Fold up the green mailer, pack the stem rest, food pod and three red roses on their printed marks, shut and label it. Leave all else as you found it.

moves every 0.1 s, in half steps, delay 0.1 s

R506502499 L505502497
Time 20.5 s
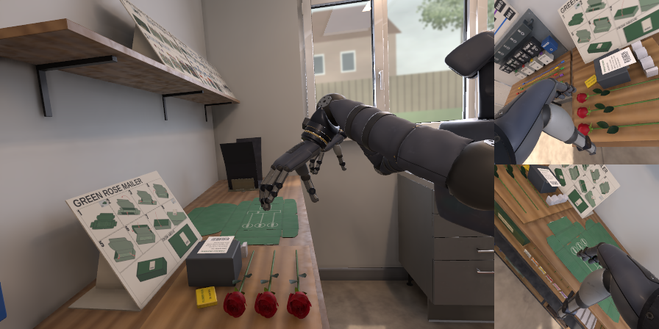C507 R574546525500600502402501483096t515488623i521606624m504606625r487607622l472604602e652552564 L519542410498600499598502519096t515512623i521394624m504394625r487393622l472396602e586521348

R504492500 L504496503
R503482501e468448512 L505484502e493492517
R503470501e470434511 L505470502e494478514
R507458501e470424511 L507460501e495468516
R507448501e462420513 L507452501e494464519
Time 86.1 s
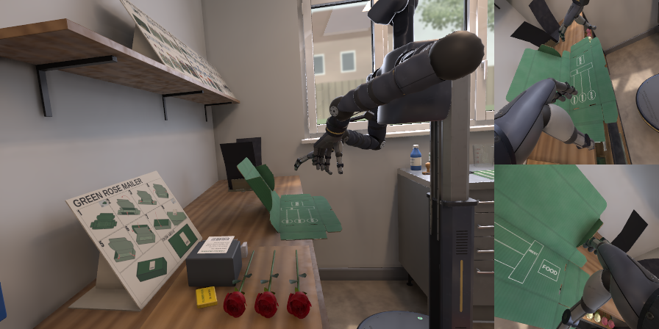C507 R573560594478597513405476520096t515472614i521620616m504621617r488622613l472616593e670531634 L566544502500600500519500402090t515506625i521401626m504401625r487400622l472400605e600476409

R510516477501500520500t500507504i500488508m500487508r500487508l500489509 L464564573500504500500
R512516476501500520500m500489506r500489507l500494505 L466564572501506502500
R514514475502502521500t500504502i500492504m500495503r500495503l500496503 L467562571501506502500
R515516472503502523500t500504503m500497502r500497502l500497502e534502475 L467560567500506500500
R516522469504500525500t500507504 L466560561497508499500
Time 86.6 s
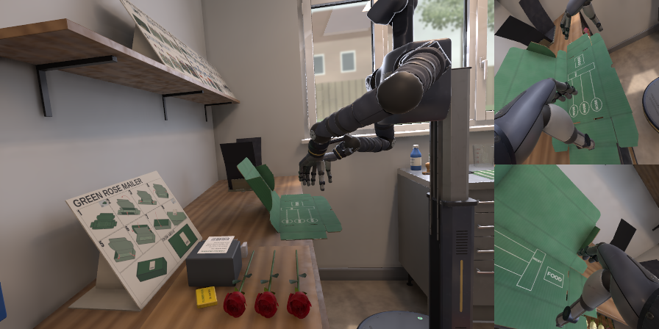C507 R576564588462591515411459521096t515481619i521607624m504608624r488609621l472607601e680532628 L557560520501600500515500401090t515506625i521401626m504401625r487400622l472400605e583491427

R520528465504500529500t500501500i500497501m500498500r500498501 L469558552496512497500
R524534460504500534500t500511502i500493502m500495500 L470554547495514494500
R524534456507500535500t500503502i500501500m499500500 L473552543495514494500
R523534454508500537500t500509503i500498501m500498501e502512470 L473552543493516495500
R524534456506500537500t500499501i500504499m500502500 L473554543492516493500
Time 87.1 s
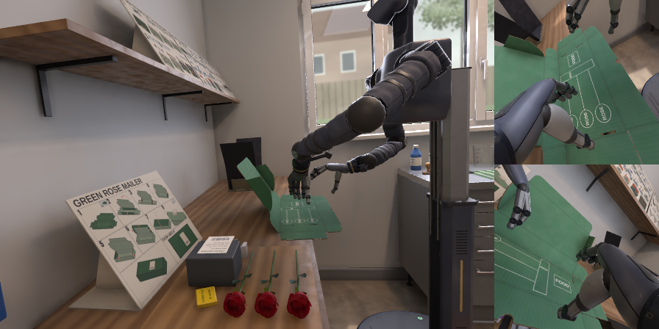C507 R581573576434572520430431518096t515489623i521604625m504605625r488607622l472604602e687533617 L548577535506600493500493400090t515506625i521401626m504401625r487400622l472400605e573500447

R521534458505500536500t500498500m500501500 L473552543493514495500
R519534458507500535500 L481542533495510496500
R516534458509498534500 L490532516499506498500
R515532456509498534500 L497528504500502500500
R514532457509500534500 L499526498
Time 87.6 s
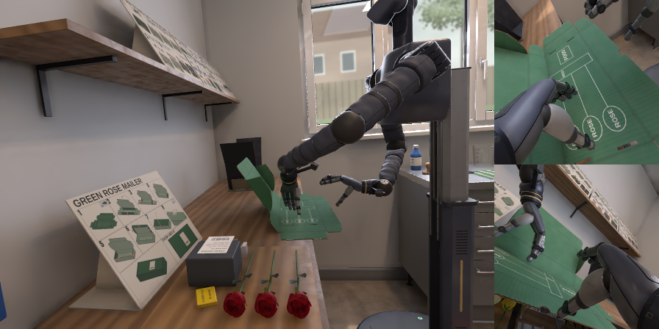C507 R585580566415548523454412512096t515488623i521605624m504606625r488607622l472604602e678540606 L544588542510599489492490401090t515506625i521401626m504401625r487400622l472400605e571506462

R507532465509500529500 L497524495
R496530475507500521500 L497524490e504504503
R484522486503500514500 L499522489
R477514494502500508500 L501526484m500499501
R469506501502500504500 L501526484m499499501
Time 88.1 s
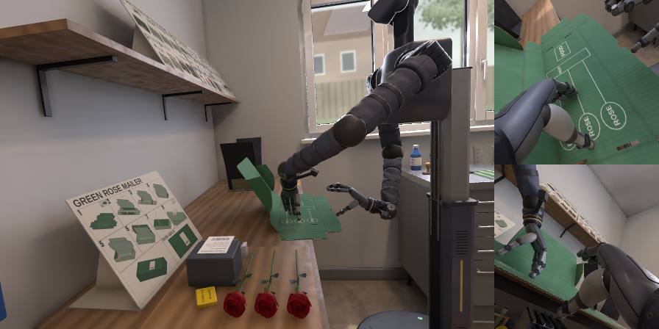C507 R584587558406525525476403507096t515488623i521605624m504606625r488607622l472604602e665543593 L543592541509599492492493401091t515506625i521401626m505400624r487400622l472400605e573508462

R466502504 L500526487
R477500503 Lm498502503
R490500503
Lm497503504
hold
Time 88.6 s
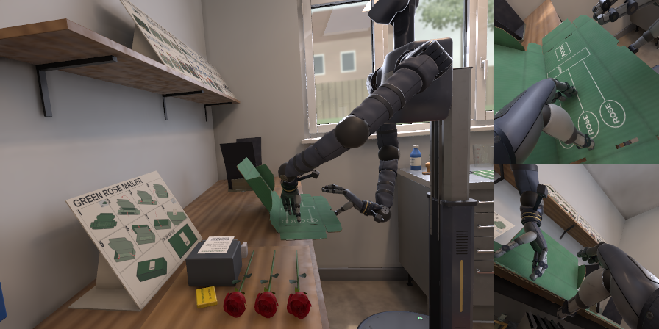C507 R580587558406524525477403507096t515488623i521605624m504606625r488607622l472604602e663544592 L543593540508599494492494400091t515506625i521401626m505399624r487400622l472400605e573509461

Lm497504504
hold
R494502501 Lm497504503
R491504500
hold
Lm497504503
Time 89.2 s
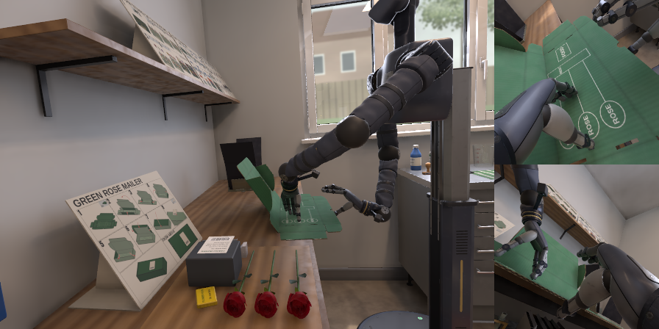C507 R579587558406524525477403507096t515488623i521605624m504606625r488607622l472604602e662544592 L543592541508599494492495400091t515506625i521401626m505400625r487400622l472400605e573509461

hold
Lm496504503
R496498502
R497490504 Lm496504502
R497482504
R497478504501498497500
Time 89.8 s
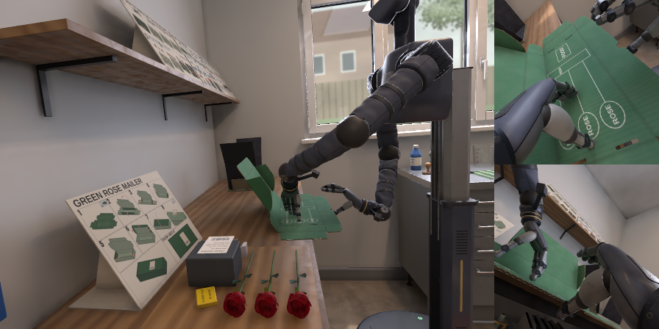C507 R580585559406524525477403507096t515486622i521605624m504606625r488607622l472604602e664544594 L543592541508599494491495400091t515506625i521401626m504400625r487400622l472400605e573509461

R494478501499500494500t500502501 Lm497505502
R486478503495500482500
R476478506492500472500t500506502
R474480507491500471500t500509504
R471480506491500471500t500512505
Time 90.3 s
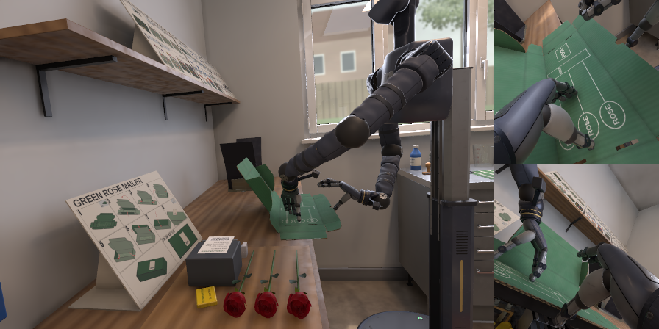C507 R577580560412542523459409511096t515480620i521605624m504606625r488607622l472604602e671542602 L543592541508600495491495400090t515506625i521401626m504400625r487400622l472400605e573509461

R469482505492500468500t500514505e531492507
R465484507492500468500t501515505
R465486507490500469500t502517506
R463488511490500469500t503518506
R462490513490502469500t503519506e498502496 Lm500505503
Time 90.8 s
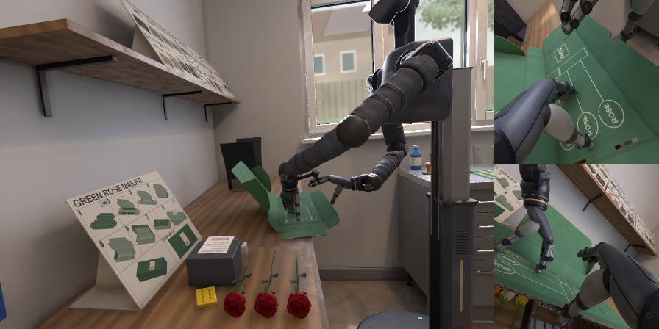C507 R571577562430569518433427517096t513483621i521605624m504606625r488607622l472604602e678540602 L543592541508600495492496400091t515506625i521401626m501399625r487400622l472400605e573508461

R465492511492502472500t504519506e484504504
R474494507495500487500
R486498503498500496500t503516504
Lm502508503
R494500501
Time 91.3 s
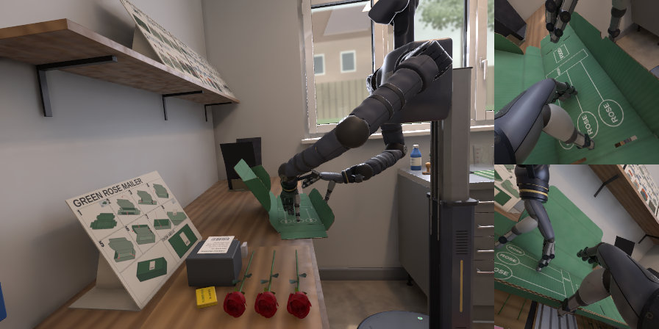C507 R567577563439578516425437519096t516492624i521605624m504606625r488607622l472604602e676541602 L543592541508600494492495400091t515506625i521401626m501398625r487400622l472400605e573508461

R492500502t501509502 Lm503509502
R480500508499498494500t500508502
R466500518498494488500t500507502 Lm503509502
R461502520496496479500t499508502 Lm503510502
R461506520494498471500t498509502
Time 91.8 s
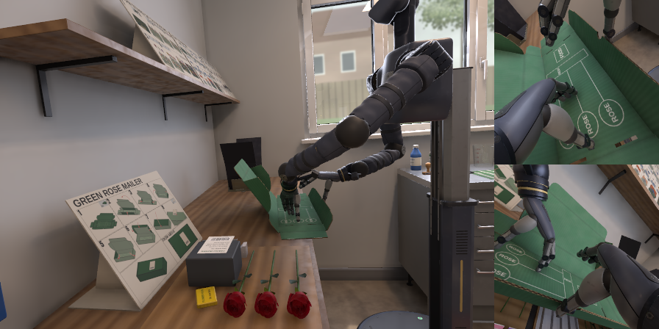C507 R563577565446583512419445518096t518489623i521605624m504606625r488607622l472604602e673541603 L542592541507600494493495400092t515506625i521401626m502398625r487400622l472400605e573508461

R458506520494498471500t497509502 Lm504511502
R456504516496494475500t496509502
R456502512499490485500t495509502 Lm504511502
R455500510500488496500 Lm503512502
R455504508502488504500t494511503 Lm503512502
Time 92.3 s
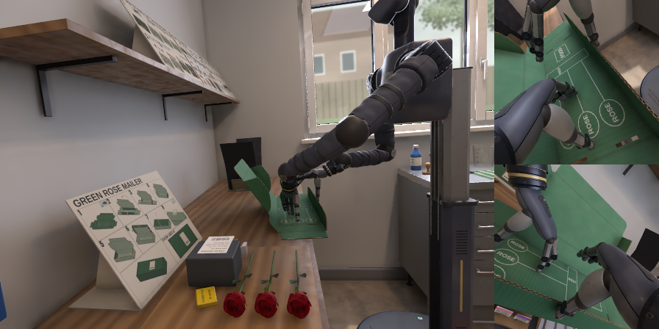C507 R554577567461592505409460513096t518485622i521605624m504606625r488607622l472604602e662543607 L542592541507600494493495400091t515506625i521401626m504399625r487400622l472400605e573508461

R456508507503490510500t494513503
R458514506503492510500t493514504 Lm503512502
R461522507502494508500t493516504e474500507 Lm503512502
R466528509501498506500t493516504e477502503
R473530509t495516504 Lm503512503
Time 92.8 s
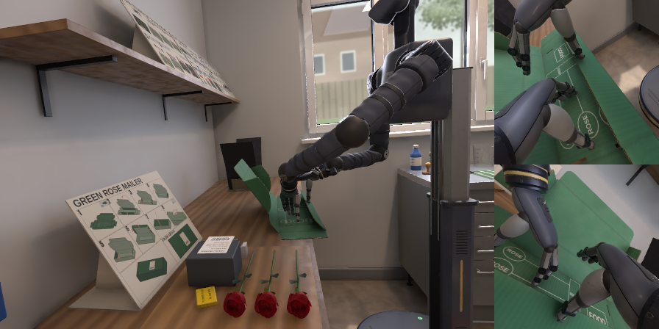C507 R544579567454589502412454508096t514484622i521605624m504606625r488607622l472604602e656543608 L542592541507600494493495400091t515506625i521401626m504400625r487400622l472400605e573508462

R480524508t496517504 Lm502512503
R487520509
R500508509t498520505
R514494509503502501500t499520505
R526490507503506496500t499519504
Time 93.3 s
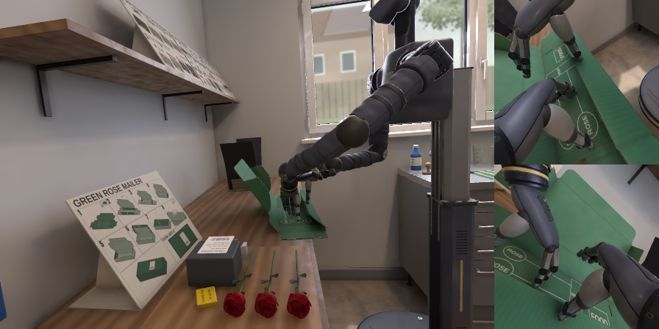C507 R546578567456590503411456508096t513492624i521605624m504606625r488607622l472604602e657543609 L542592541508600494493495400090t515506625i521401626m505402625r487400622l472400605e573509461

R536494504502510490500
R543502500500512491500t501505501 Lm500509502
R540508499500514496500t501499500 Lm500508502
R525512500t502494500
Rt503489499 Lm500508502
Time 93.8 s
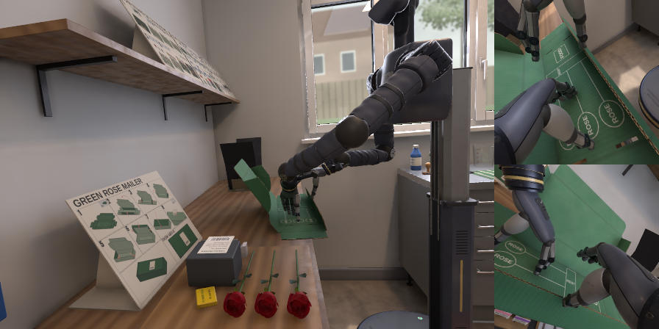C507 R556575567460592506410460516087t512504626i521605624m504606625r488607622l472604602e664543606 L542592541508600494493495400090t515506625i521401626m505402625r487400622l472400605e573509462

Rt504487498 Lm500507502
Rt504487497
Rt505488497
R500518500502502499500t506490497
Rt507495499 Lm501506502
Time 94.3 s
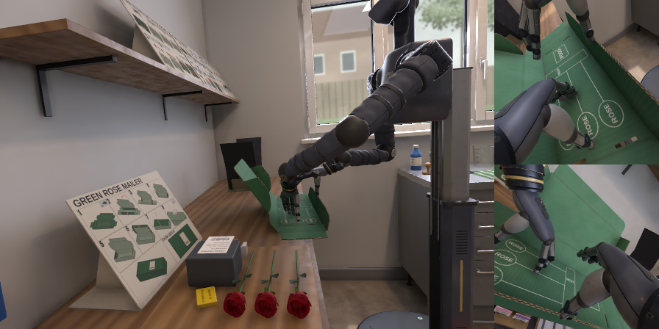C507 R556576568461592507409461516096t511485622i521605624m504606625r488607622l472604602e665543606 L543592541508600494492495400090t515506625i521401626m504402625r487400622l472400605e573509461

Rt507499500
Rt508502501 Lm501505502
Rt508504502
Rt509505503
R501502497t509507503 Lm500504502
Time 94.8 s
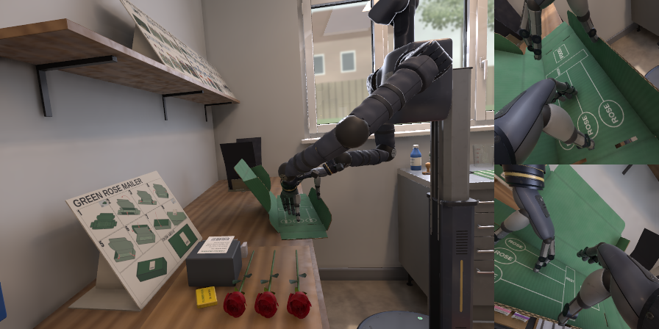C507 R556576568461592507409460516096t512482620i521605624m504606625r488607622l472604602e665543606 L543592541508600494492495400090t515506625i521401626m504402625r487400622l472400605e573509461

R505488497500502504500t510508503
R510480497500502509500t508507503
R518478495500504509500e522496502 Lm500504502
R529484496501504506500t503502501e530494500 Lm500504502
R538492496502504504500t495499500e539492497
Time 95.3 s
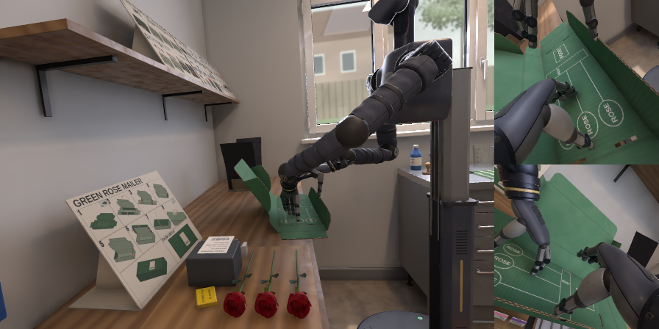C507 R561570567456589508412455517096t522491624i521605624m504606625r488607622l472604602e670542606 L543592541508600494492495400090t515506625i521401626m504401625r487400622l472400605e573509461

R529498496502502504500t494497499 Lm500504503
R511502499501502502500t495497499
hold
hold
Rt499500500
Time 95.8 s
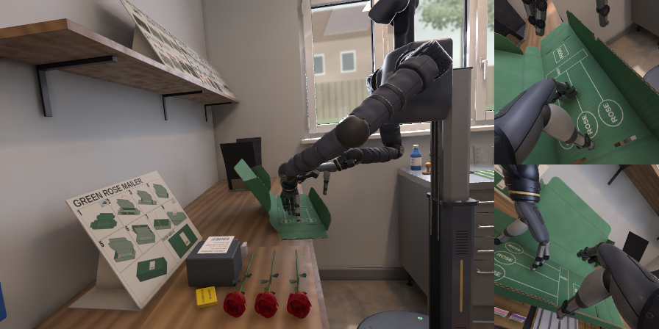C507 R565570567454588509413453518096t516488623i521605624m504606625r488607622l472604602e674541606 L543592541508600494492495400090t515506625i521401626m504401625r487400622l472400605e573508461

hold
R497502499
R497502499 Lm499504503
hold
R498502501 Lm499503502
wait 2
R493514499499498494500
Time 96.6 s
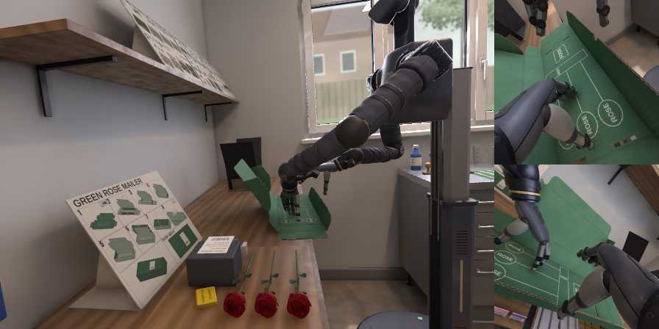C507 R566570567454588509413453518096t515488623i521605624m504606625r488607622l472604602e675541606 L543592541508600494492495400090t515506625i521401626m504401625r487400622l472400605e573509461

R488534495498496488500
R481544494496494484500
R477544494496492479500
R471540497498492479500
R465536498496492479500
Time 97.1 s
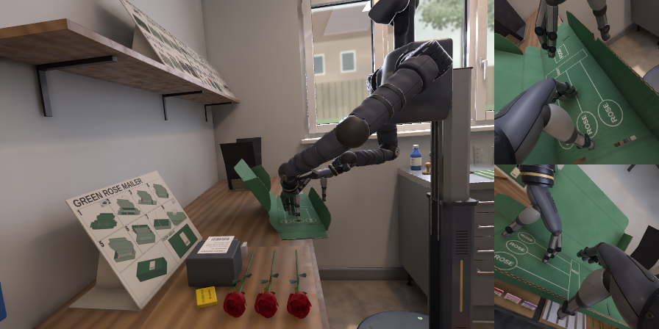C507 R562580565468595505406468513096t515488623i521605624m504606625r488607622l472604602e666542607 L543592541508600494492495400090t515506625i521401626m504401625r487400622l472400605e573509461

R463536506491490478500
R461536520482488478500 Lm500503503
R467540524483490475500
R481546515490496472500t500502501e448494525
R496542505495500473500t500503501 Lm501503502
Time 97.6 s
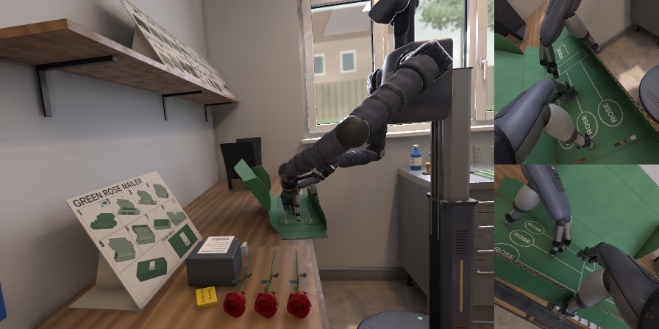C507 R555592568493599492400494508096t515486622i521605624m504606625r488607622l472604602e652542614 L543592541508600494492495400090t515506625i521401626m504401625r487400622l472400605e573508461

R503530501500500482500
R506522499500500491500t500503501
R513528500
R516528501 L507526492
R515526499500502491500m501495502 L511526490489504497500
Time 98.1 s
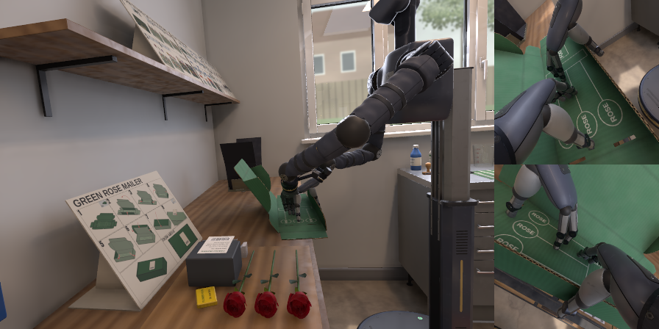C507 R557594567496600491400497508096t515488623i521605624m504613623r488607622l472604602e651542614 L543592540507600494493495400091t515506625i521401626m503400625r487400622l472400605e573508461

R515524499500504491500m501491503 L512526489489506497500
R517524498500504491500m500488504 L515526490488506495500
R519522497500504491500t500504501i500498501m500492502r500495500l501497501 L517526489488506495500
R521522496497504490500t500507502i500496502 L519526490488508495500
R519520497497504490500 L519526490
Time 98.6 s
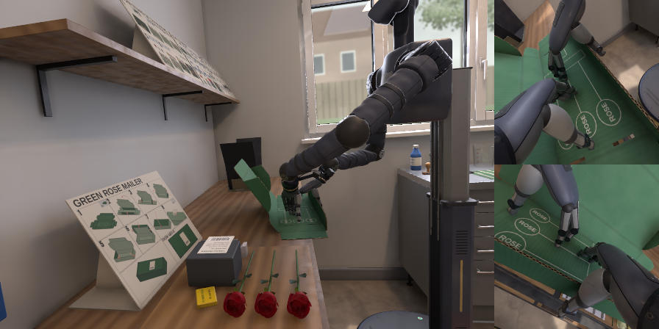C507 R560594567495600492401496511096t515491624i521606624m504618622r488608620l472601604e654542612 L544592540506600494490494401091t515506625i521401626m500400625r487400622l472400605e573508460

Rt500507501i500493502m500487503r500493501l500499501
Rt500505502r499492501l500499501 Lm505504503
Rt500504501i500494502m499487504 L515526490m506505503
Rt501500500i500497501m499489503l500498501
Rt501498499i500498500r500495501 L513520491m506505502
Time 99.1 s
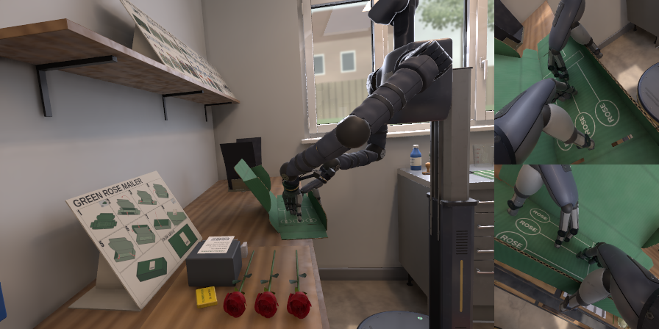C507 R560594567494599491401495512096t514497626i521602625m505616622r487604620l472600605e655542612 L544592540506600494489494401090t515506625i521401626m501401625r487400622l472400605e573508460

Rt501497499i500499500 L514510488i500499500m507504502r500501500l500501500
Rt500497499m500490503 L512492489t500492500i500508500m503510500r500509500l500507503
Rt500498500 L508470494t500497501i500501500m501500500r500505500l500503502
Rt500498500 L501458497496492500500t500487502i499506501m498500499r500503500l500502501
L504464495502478504500t501475500i499511501m499504499r500502500l500502501
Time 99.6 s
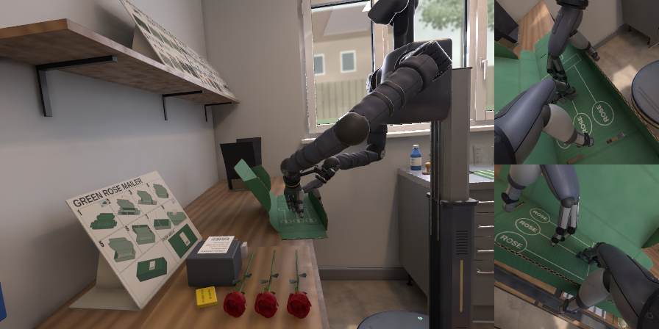C507 R560594567494599492401495512096t515492624i521601626m505615622r488603620l472599605e655542612 L546587539508599490491491401082t515500626i521404626m505404626r487406622l472405607e572505457

L509472491505470506500t500502498i500501499m499503499r500504500l500503501e505478454
L511474492507468505500t500507498i500497499m500504500r500504500l500502501e509480452
L510476493508466507500t500510498i501497498m500502500e515488456
L510476493508466507500t500501499e521496458
L512476494509466504500
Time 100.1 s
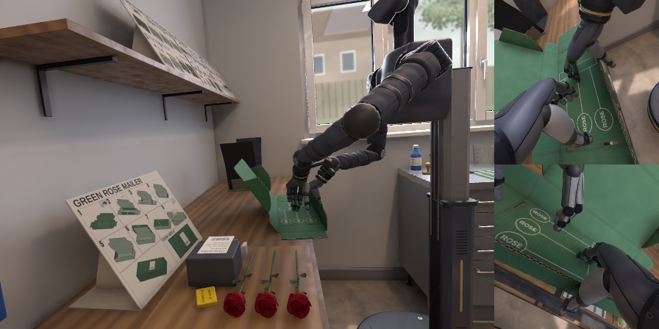C507 R560594567494599492401495512096t515491624i521601626m505615622r488603620l472599605e655542612 L549579537503600498522498402072t515496624i521409625m504410625r487410622l473408608e576501444

Rr500496501 L512476494509466504500t500492500i500504500m500503500
L511476494508466507500t499500500i500501500m500501500
L510476493506466508500t500501500
L510482484505466506500m500499500
L510494472505464504500
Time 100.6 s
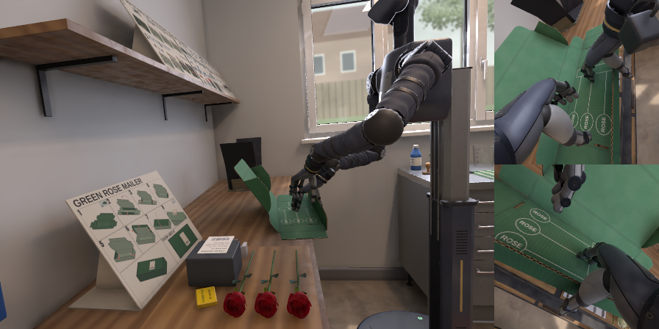C507 R560594567494599492401495512096t515492624i521601626m505615622r488603620l472599605e655542612 L552572534496600506552507415069t515495624i521411625m504411625r487410622l473408608e587507435

L510500463504464503500
L511500460502466504500
L511500460502466504500
L512500462502464504500
L511502460501464502500e538512482
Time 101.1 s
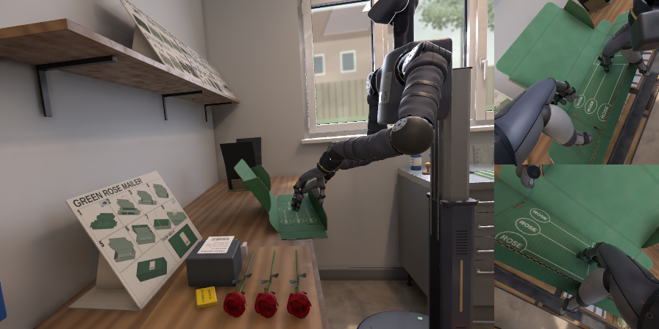C507 R560594567494599492401495512096t515492624i521601626m505615622r488603620l472599605e655542612 L556571522490599507580512440070t515495624i521411625m504411625r487410622l473408608e601513428

L510502463501466502500
L510500463502466504500
L511500460502464504500
L510516463501464502500
L507540469500464500500
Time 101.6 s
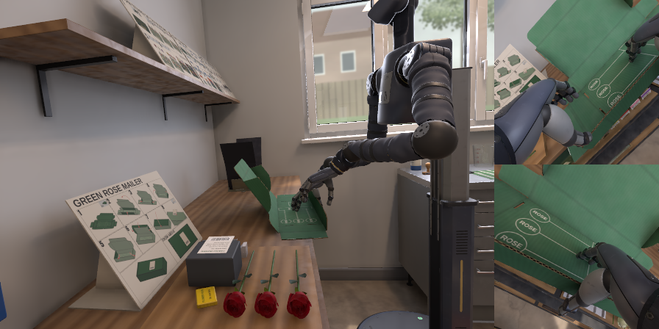C507 R560594567494599492401495512096t515492624i521601626m505615622r488603621l472599605e655542612 L559572513486599505594514468070t515495624i521411625m504411625r487410622l473408608e611517425

L502556474500464500500
L501560477500466500500e527530522
L501546484500476500500e516520517
L501520493
L499504498497498499500
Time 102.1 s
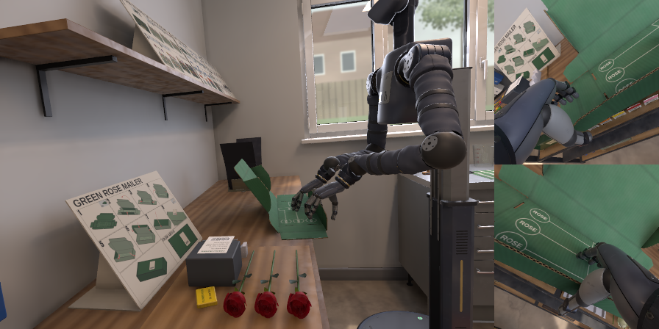C507 R560594567494599492401495512096t515492624i521601626m505615623r488603621l472599605e655542612 L560584507486599502599514492070t515495624i521411625m504411625r487410622l473408608e617523429

hold
L498500501500500500500
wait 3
L497502499
L496502500
hold
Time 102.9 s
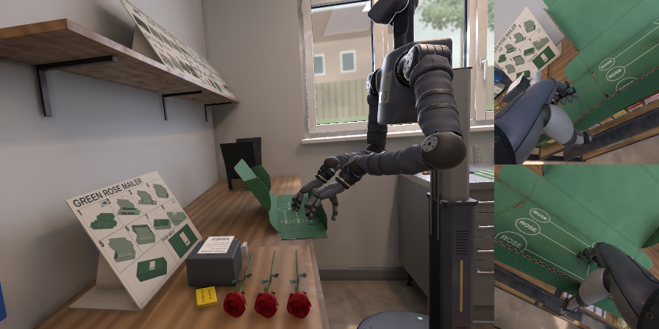C507 R560594567494599492401495512096t515492624i521601626m505615622r488603621l472599605e655542612 L559584507486599501599514492070t515495624i521411625m504411625r487410622l473408608e617523429

L496500502
hold
hold
L471502506
L447502512
L440502520
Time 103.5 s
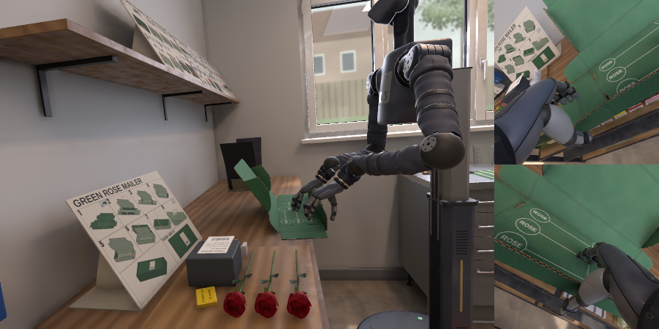C507 R560594567494599492401495512096t515492624i521601626m505615622r488603621l472599605e655542612 L555584508486599501599514492070t515495624i521411625m504411625r487410622l473408608e614524432

L446502526
L455500535
L463500542
L476500549500498500500e473514543
L489500553t501498500
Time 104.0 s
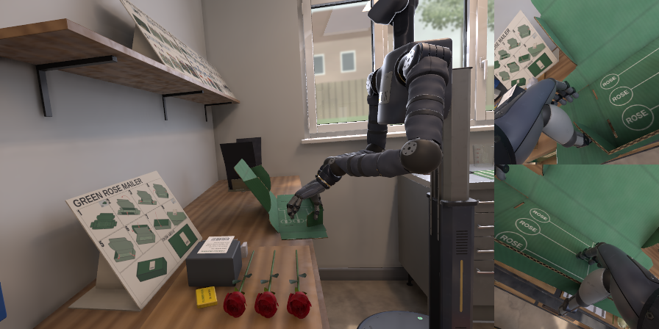C507 R560594567494599492401495512096t515492624i521601626m505615623r488603621l472599605e655542612 L543585517486599501599514492071t514497624i521411625m504411625r487410622l473408608e607528442

L503500553
L513502547501500497500t502498500
L518502543501500493500
L520504535499500489500
L521506523498500488500
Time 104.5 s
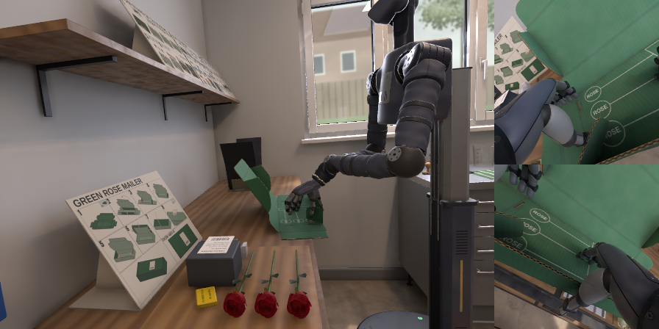C507 R560594567494599492401495512096t515492624i521601626m505615623r488603621l472599605e655542612 L546585530490599501599511492069t515494624i521411625m504411625r487410622l473408608e605532452

L521506514498500488500t501501500
L513504507
L504502503501500497500t501502501
hold
L495500496
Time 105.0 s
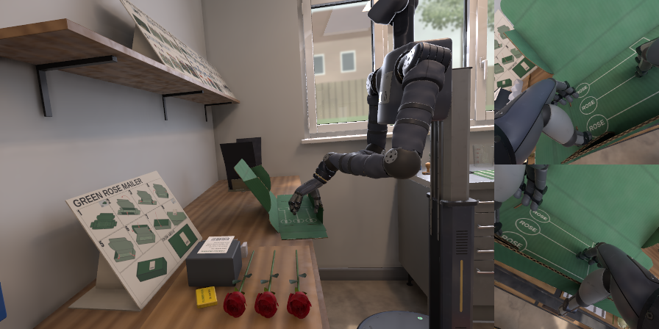C507 R560594567494599492401495512096t515492624i521601626m505615623r488603621l472599605e655542612 L550586532497600501600503492069t515495625i521411625m504411625r487410622l473408608e605533454

L480496479499500507500t501502500
L463492459500500513500e495484464
L460490444502500512500t500501499e497478452
L462486436501500511500t499500499e502474447
L465482437e499470451
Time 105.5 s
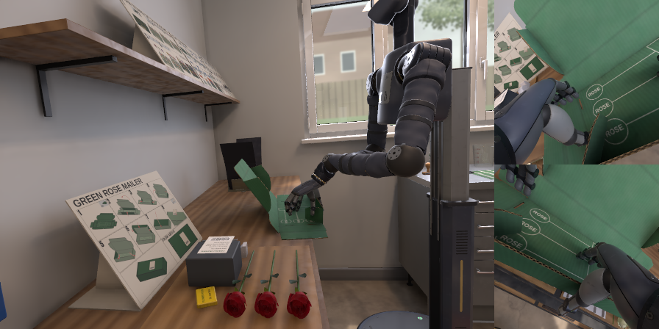C507 R560594567494599492401495512096t515492624i521601626m505615623r488603621l472599605e655542612 L542584522488599501599512492071t516496625i521411625m504411625r487410622l473408608e605528444

L462480445500500496500e488468459
L457478466499500480500e466470482
L452478487497500468500e446472508
L451478496497500463500
L453480500496500462500
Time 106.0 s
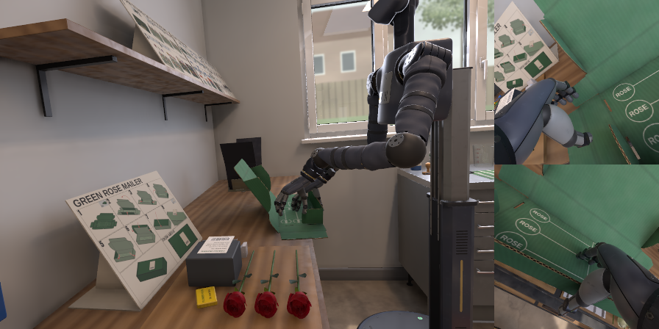C507 R560594567494599492401495512096t515492624i521601626m505615623r488603621l472599605e655542612 L532578512504600500600496492071t515496624i521411625m504411625r487410622l473408608e594520442

L454480499496500462500
L452482498498500465500
L452498498498500474500
L455516501499500485500
L473534501
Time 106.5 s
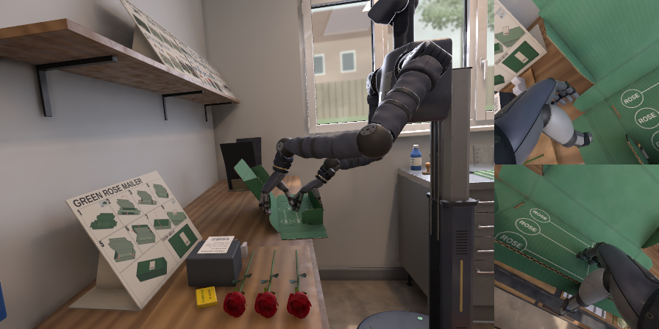C507 R560594567494599492401495512096t515492624i521601626m505615623r488603621l472599605e655542612 L520575511534594497594466493071t515496624i521411625m504411625r487410622l473408608e581515453

L493542499
L515540499
L531530499
L543508500
L547486507
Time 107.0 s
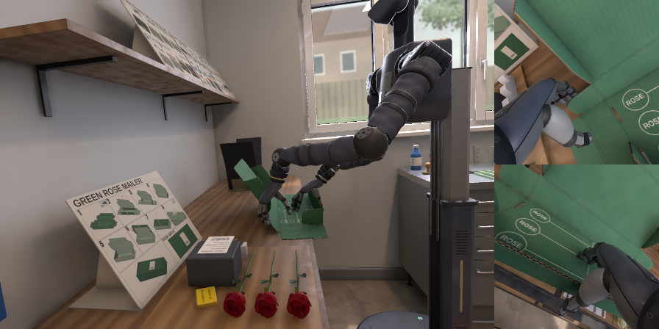C507 R560594567494599492401495512096t515492624i521601626m505615623r488603621l472599605e655542612 L523584511535594497593465493071t515496624i521410625m504411625r487410622l473408608e585518452

L543480518
L539482531i500502501e502500499
L527486542
L516490548i500502501
L506498551i500502500
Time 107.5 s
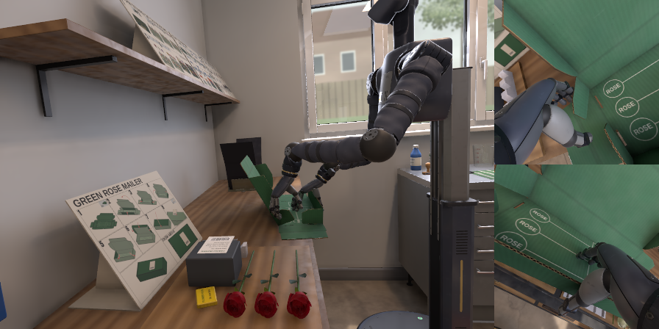C507 R560594567494599492401495512096t515492624i521601626m505615623r488603621l472599605e655542612 L533579519534594497594466493071t515496624i521410626m504411625r487410622l473408608e586519453

L497504547
L488510542i501501500
L482512534
L487510523i501499500
hold
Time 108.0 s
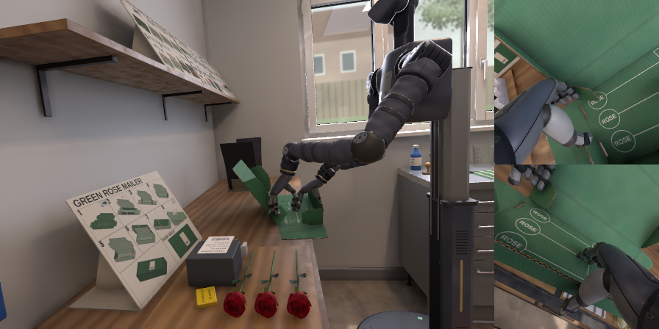C507 R560594567494599492401495512096t515492624i521601626m505615623r488603621l472599605e655542612 L531580529535594497593465493070t515496624i521412626m504410625r487410622l473408608e583520463

L497502504
Li501498500
hold
hold
L509494477
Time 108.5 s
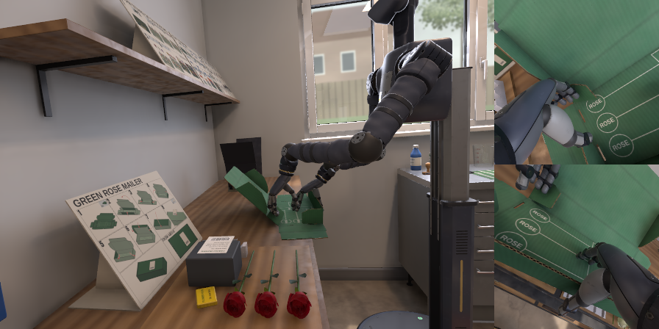C507 R560594567494599492401495512096t515492624i521601626m505615623r488603621l472599605e655542612 L531581530535594497593465493071t515496624i522411626m504411625r487410622l473408608e583520463

L515486456i500498499
L512480446
L503476446
L495472446i499501500
L488470452
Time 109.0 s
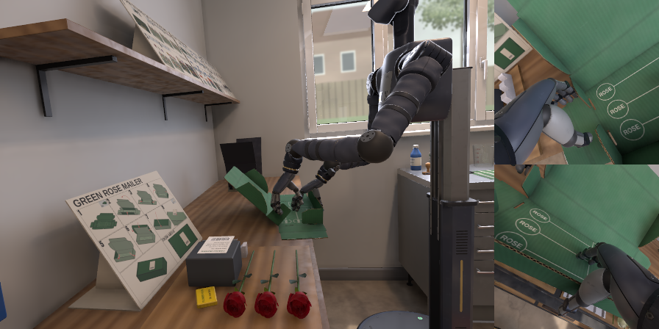C507 R560594567494599492401495512096t515492624i521601626m505615623r488603621l472599605e655542612 L533574516534594497594465493071t515496624i521410625m504411625r487410622l473408608e587518450

L490480472
hold
hold
hold
hold
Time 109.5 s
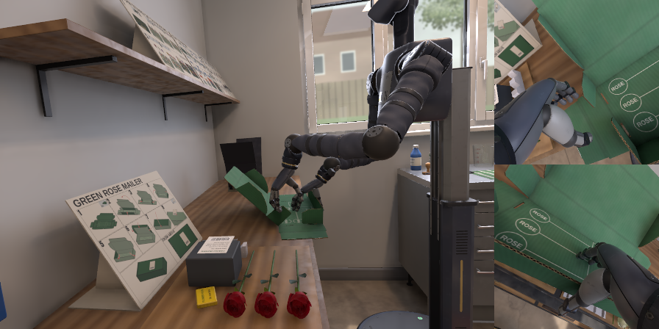C507 R560594567494599492401495512096t515492624i521601626m505615623r488603621l472599605e655542612 L532572513535594497593465493071t515496624i521411625m504411625r487410622l473408608e587517447

L511502492501500515500t500503500i500496500m500497500r500497500l500497499e516500474
L524504485502500530500t500511500i500488500m500488500r500489500l500491496
L530502484503500537500t500518498i500482498m500480499r500481498l500488494
L528502485504500538500t500520494i500478493m500477494r500481496l499481488
L528504485503500537500t500516493r500485495
